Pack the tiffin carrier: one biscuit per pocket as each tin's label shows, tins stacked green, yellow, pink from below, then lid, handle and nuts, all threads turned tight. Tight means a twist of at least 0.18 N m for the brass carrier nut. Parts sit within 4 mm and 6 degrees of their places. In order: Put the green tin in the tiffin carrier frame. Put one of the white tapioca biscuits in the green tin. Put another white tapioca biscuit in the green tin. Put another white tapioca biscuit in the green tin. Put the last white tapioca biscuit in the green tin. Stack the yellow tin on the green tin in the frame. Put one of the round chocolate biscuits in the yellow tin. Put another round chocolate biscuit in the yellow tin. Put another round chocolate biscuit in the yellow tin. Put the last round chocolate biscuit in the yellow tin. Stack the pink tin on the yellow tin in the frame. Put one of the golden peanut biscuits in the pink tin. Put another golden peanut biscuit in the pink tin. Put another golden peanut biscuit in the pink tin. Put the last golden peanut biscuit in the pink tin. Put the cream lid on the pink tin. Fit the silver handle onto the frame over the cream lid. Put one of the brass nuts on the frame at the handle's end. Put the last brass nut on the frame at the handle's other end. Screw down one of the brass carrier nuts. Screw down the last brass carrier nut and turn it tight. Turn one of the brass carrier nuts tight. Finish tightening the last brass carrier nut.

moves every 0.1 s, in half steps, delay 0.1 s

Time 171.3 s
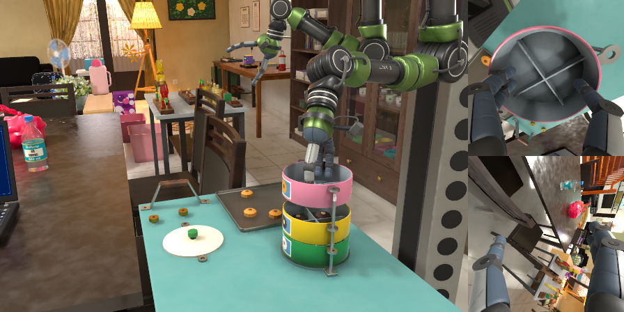C519 R507537622421559514442420511126t500425646i512574647m488574647e617528602 L542580446500600499456499410092t500554647i512444648m488445648e626527502

Li500468488m500469489
L502500498t500536487i500468487m500469488
L503502497500498502500
L503510497i500467487m500469488
L503516497
L502526498m500468488
L500530498i500466486m500468487
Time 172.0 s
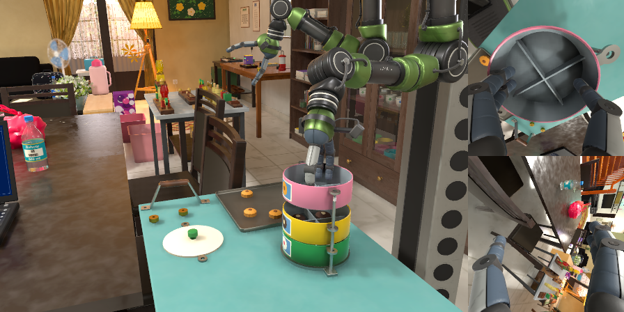C519 R507537622421559514442420511126t500425646i512574647m488574647e617528602 L542582445499600499457499410092t500554647i512444648m488444647e626527502

L500534500m500467487
L500530500i500466486
L502522500t500538486i500466486
Lm500467487
Li500465486
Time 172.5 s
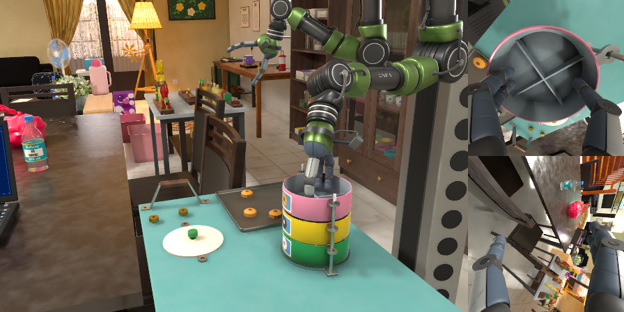C519 R507537622421559514442420511126t500425646i512574647m488574647e617528602 L541588445499600499457499410092t500553647i512444647m488444647e626527502

hold
hold
Lt500494497i500510499m500509499
Lt500493497i500512499m500512499
Li500514499m500514499
Li500507500m500507500
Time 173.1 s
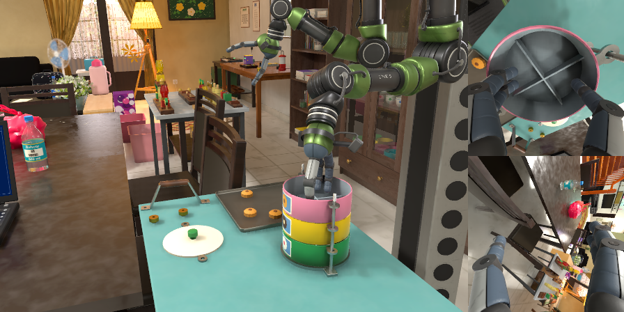C519 R507537622421559514442420511126t500425646i512574647m488574647e617528602 L542588445499600499457498410076t500547644i512454646m488454646e626527502

Li500498501m500498501
Li500494501m500494501
hold
Li500497500m500497500
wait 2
L502486500
L502470500
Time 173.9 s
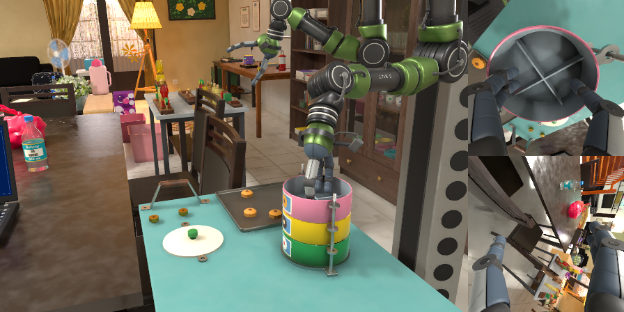C519 R507537622421559514442420511126t500425646i512574647m488574647e617528602 L542588445499600499457499410079t500546644i512450647m488450647e626527502

L502450500
L502438500m500499500
L502440500
L502450500
L502466500
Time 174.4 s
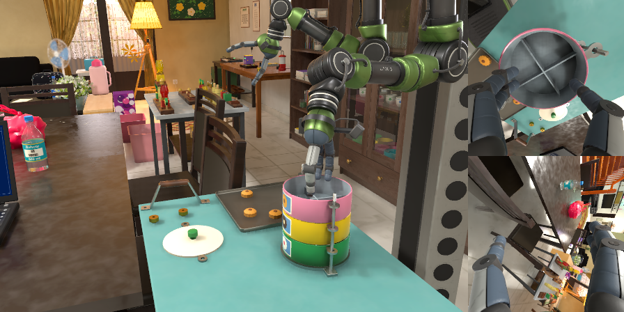C519 R507537622421559514442420511126t500425646i512574647m488574647e617528602 L542579445499600499457498410079t500546644i512450647m488449647e626527502

hold
hold
hold
hold
hold
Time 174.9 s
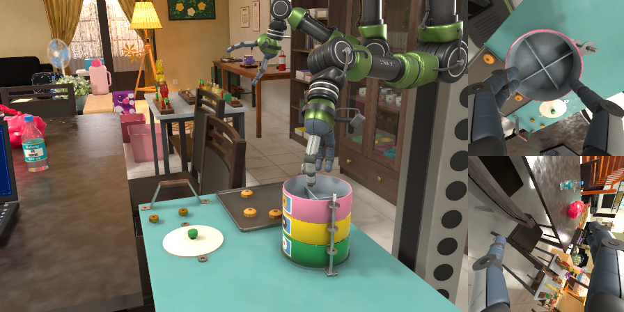C519 R507537622421559514442420511126t500425646i512574647m488574647e617528602 L542576445499600499457498410079t500546644i512450647m488449647e626527502

B500497503
B502489513
B504477528
L501498504498500500500 B507465544
L500496510 B509455556
B511447565
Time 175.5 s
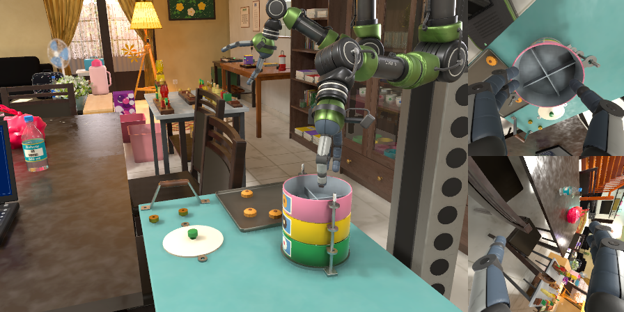C519 R499537619420559507441419505126t500425646i512574647m488574647e608528613 L550576447499600499465499406079t500546644i512450647m488449647e629527515

B512442572
B513439576
B513440576
B513442573
B511448566
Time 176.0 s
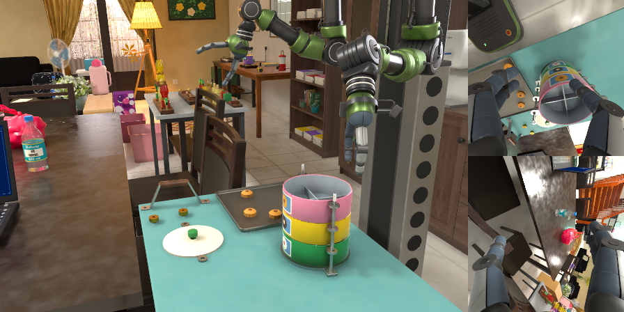C519 R475537614421559486442419490126t500425646i512574647m488574647e582528636 L569576461500600498491498400079t500546644i512450647m488449647e628527547

B509455557
B507465545
B505475531
B502488515
hold
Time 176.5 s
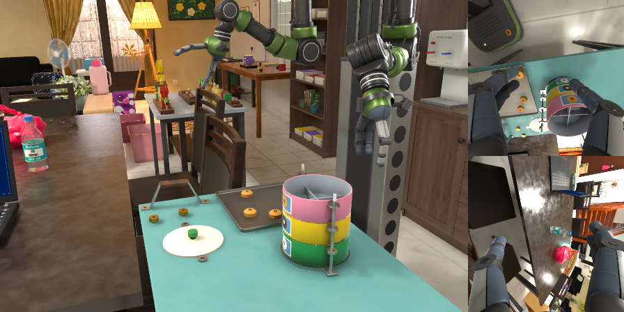C519 R460538607424560473444420480126t500425646i512574647m488574647e566528645 L579576472500600498508498400079t500546644i512450647m488449647e624527563

hold
hold
hold
hold
L487506520498502498500t500497502i500501500m500501500
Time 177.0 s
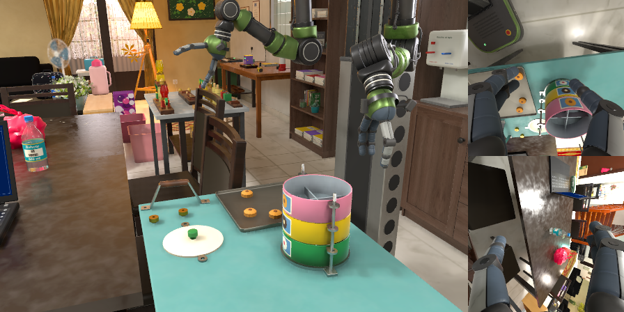C519 R461537605424559473444419480126t500425646i512574647m488574647e566528644 L580576470500600498508498400079t500546644i512450647m488449647e624527563

L474516535498506498500t500488502i500509500m500509500
L454532559499510494500t500487501i500511500m500511500
L436542576500514492500t500488500i500511500m500511500
L414546587498518489500t500495500i500512500m500511500
L398542587497522487500t500497500i500511500m500512500
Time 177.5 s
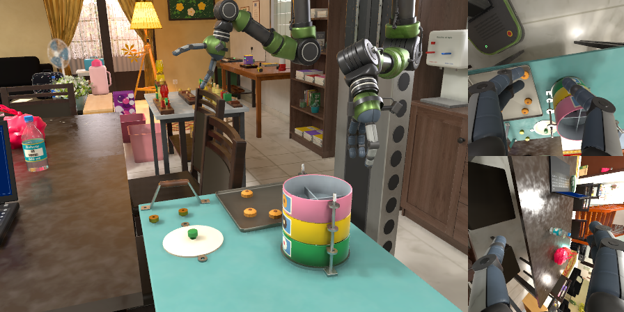C519 R461537606424559473444420480126t500425646i512574647m488574647e566528644 L572581479503600498503497400054t500532646i512461647m488460647e629526562

L381532580497524487500t500491498i500506499m500506499
L370524567497524487500t500499500i500503500
L362526548497524487500t500495499i500506499m500505499
L360534530497524487500t500503501i500502500m500502500
L365550508497524487500
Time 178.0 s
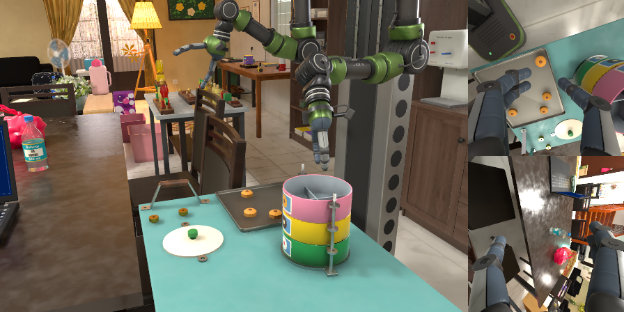C519 R461537606424559473444420480126t500425646i512574647m488574647e566528644 L549587492512599494487495401039t500527645i512471646m488470646e620528550

L373566491494524488500
L386582480494522488500
L403590476496520491500
L431584480497516493500
L458572488497512495500
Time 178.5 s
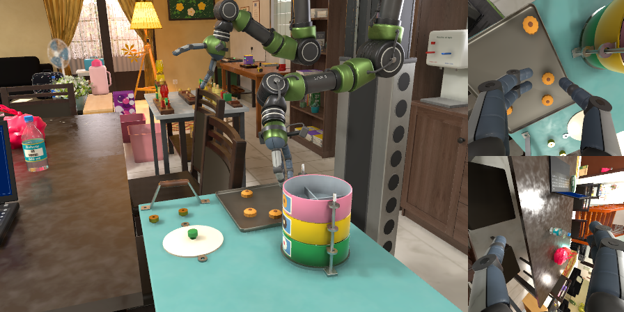C519 R461537606424559473444420480126t500425646i512574647m488574647e566528644 L526601489520597488472494404041t500530646i512471647m488471646e598527541

L481546496
L492524498
hold
hold
L502500500
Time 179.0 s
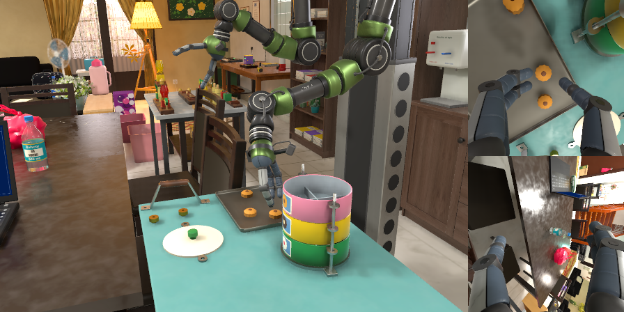C519 R461537606424559473444420480126t500425646i512574647m488574647e566528644 L522609488521597487468494405041t500530646i512471647m488471646e593526539

hold
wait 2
L504500499
L505500497
hold
hold
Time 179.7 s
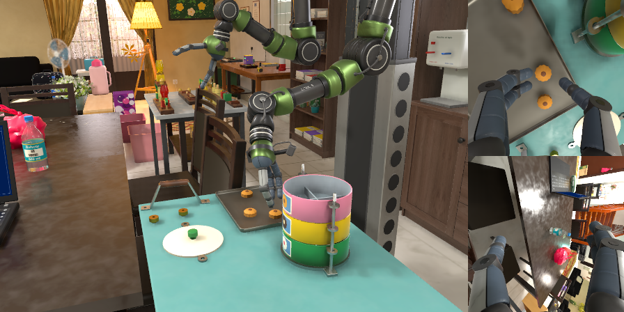C519 R461537606424559473444420480126t500425646i512574647m488574647e566528644 L523609488521597487468494405041t500530646i512471647m488471646e593526539

hold
hold
Lt500491500i500496500m500512502
Lm500522493
Lm500522493
Lm500521491
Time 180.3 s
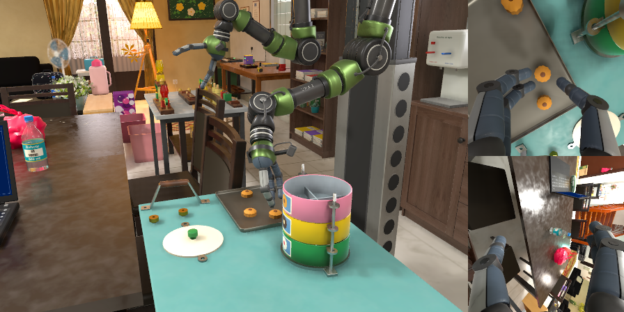C519 R461537606424559473444420480126t500425646i512574647m488574647e566528644 L523609488521597487468494405028t500522646i512468647m488486644e593526539

Lm500519489
Lm500519488
Lm500517487
Lm500515486
Lm500511487
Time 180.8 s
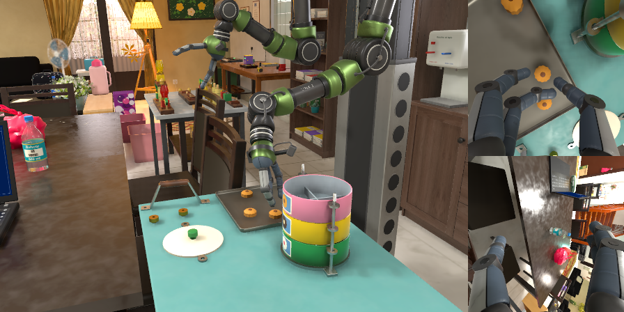C519 R461537606424559473444420480126t500425646i512574647m488574647e566528644 L523609488521597487468494405013t500521646i512468647m488514627e593526539

Lm500506489
Lm500504491
Lm500503491
Lm500502491
Lm500501492
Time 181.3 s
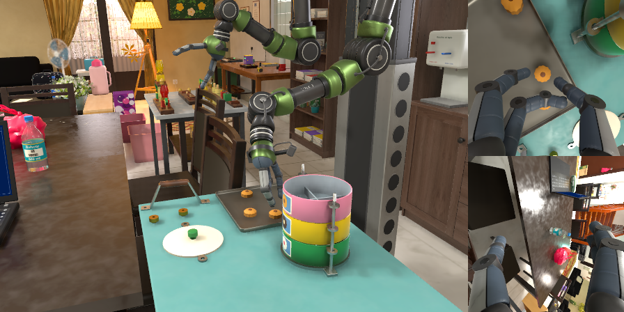C519 R461537606424559473444420480126t500425646i512574647m488574647e566528644 L523609488521597487468494405009t500521646i512468647m488522612e593526539

Lm500500492
Lm500500493
Lm500499493
Lm500499494
hold
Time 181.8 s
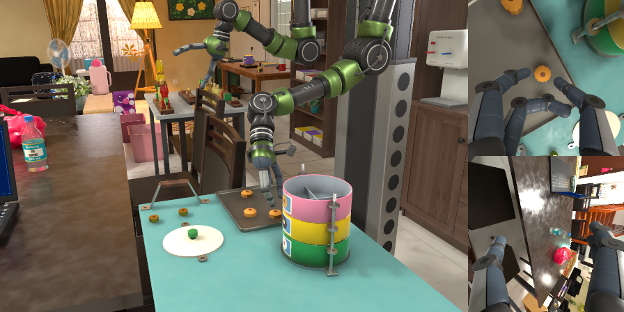C519 R461537606424559473444420480126t500425646i512574647m488574647e566528644 L523609488521597487468494405009t500521646i512468647m488522600e593526539

hold
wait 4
L500514500
L500530498
L500546498
L502550498
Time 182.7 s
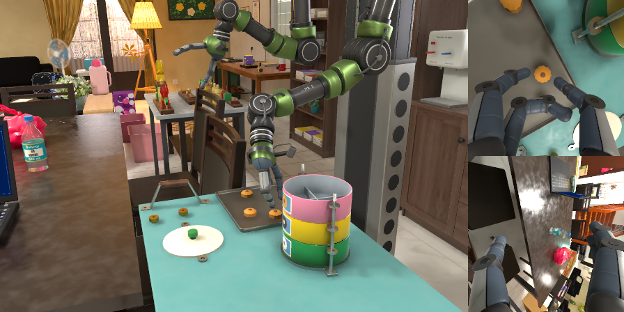C519 R461537606424559473444420480126t500425646i512574647m488574647e566528644 L522612488521597487468494405009t500521646i512468647m488521597e591525539

L503544503
L505530505
L505516505
hold
hold
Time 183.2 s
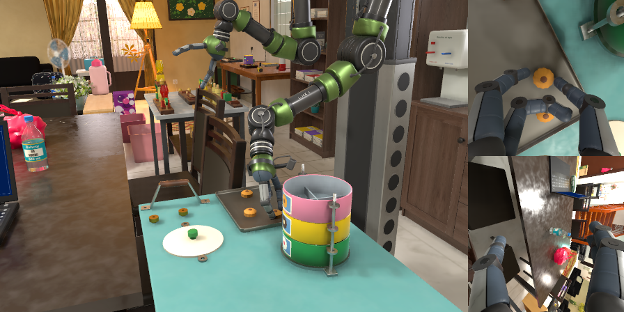C519 R461537606424559473444420480126t500425646i512574647m488574647e566528644 L523619488521597487468494405009t500521646i512468647m488521597e589524538

hold
L502500500
hold
hold
L503498503i500499500
L505496505
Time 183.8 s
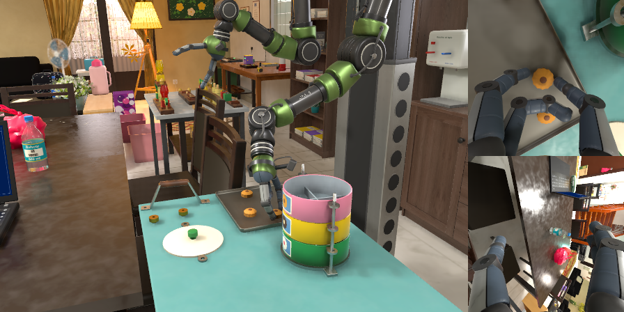C519 R461537606424559473444420480126t500425646i512574647m488574647e566528644 L523619488521597487468494405009t500521646i512468647m488521597e589524538

hold
hold
hold
hold
Li500506500
Li500504501
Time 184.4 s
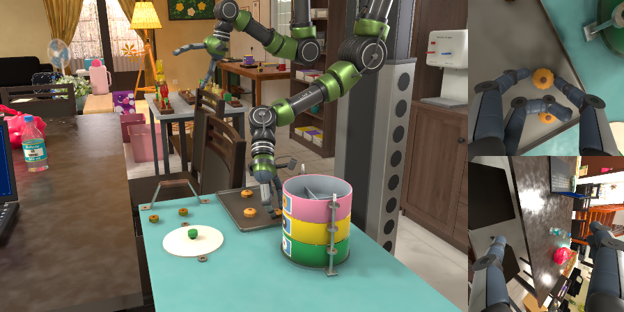C519 R461537606424559473444420480126t500425646i512574647m488574647e566528644 L523619489521597487468494405009t500521646i512467647m488521597e589525538

Li500504501
Li500505501
Li500506500
Li500506500
Li500507499
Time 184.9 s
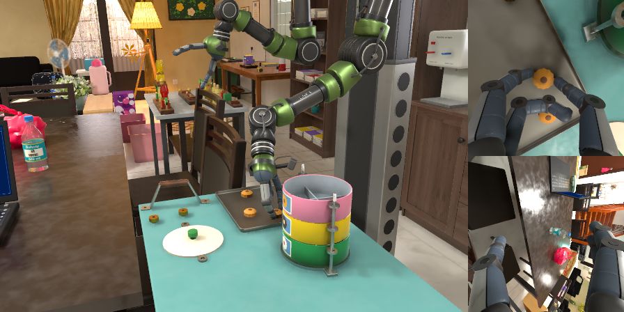C519 R461537606424559473444420480126t500425646i512574647m488574647e566528644 L523619489521597487468494405006t500521646i512474648m488521597e589525538

Lt500499499i500507499
hold
Lt500497498
Lt500496498
Lt500494498
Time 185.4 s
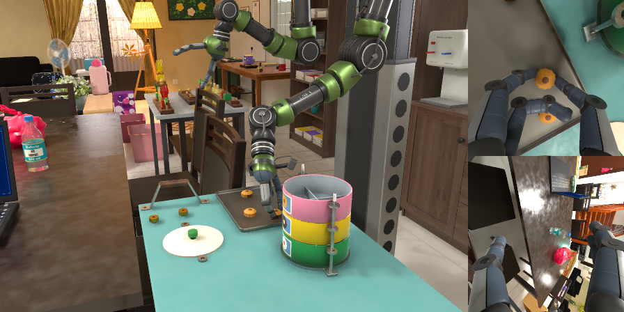C519 R461537606424559473444420480126t500425646i512574647m488574647e566528644 L523619489521597487468494405005t500522645i512477648m488521597e589525538

Lt500494499
hold
L502496500
L502480500
L503458497
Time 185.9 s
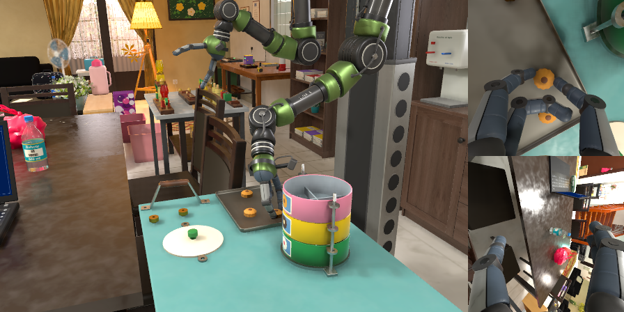C519 R461537606424559473444420480126t500425646i512574647m488574647e566528644 L523618489521597487468494405004t500520645i512476648m488521597e590525538

L502428484500502502500
L503402470
L506386454500504500500
L505376442500504500500
L507376434500506498500
